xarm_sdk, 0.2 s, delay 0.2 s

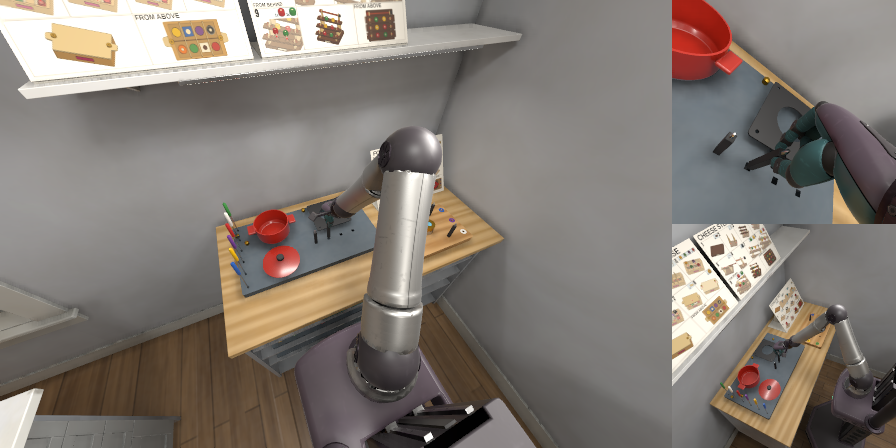R 588 -92 130, 3 -1 -100, 100 -2 3, 0, tips 16 36 124, 18 57 125, 7 45 63, -10 38 58, -22 42 51. Base. Camera 14 123 832, 60 -26 -76, -39 -92 0
arm.set_servo_cartesian([588.4, -92.4, 130.3, 178.1, 0.3, 89.1])
arm.set_gripper_position(0)
arm.move_thumb(15.8, 36.2, 124.1)
arm.move_index(17.9, 57.0, 125.4)
arm.move_middle(6.7, 44.9, 63.1)
arm.move_ring(-9.5, 38.1, 58.4)
arm.move_little(-22.0, 42.1, 51.3)
base.move(0.0, 0.0, 0.0)

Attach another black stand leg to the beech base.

arm.set_servo_cartesian([574.0, -188.4, 157.3, 178.0, -0.2, 88.6])
arm.set_gripper_position(3)
arm.move_thumb(17.9, 57.8, 115.6)
arm.move_index(19.9, 34.9, 115.4)
arm.move_middle(6.7, 44.9, 63.0)
arm.move_ring(-10.0, 38.7, 58.2)
arm.move_little(-21.8, 42.2, 51.2)
base.move(0.0, 0.1, 0.0)
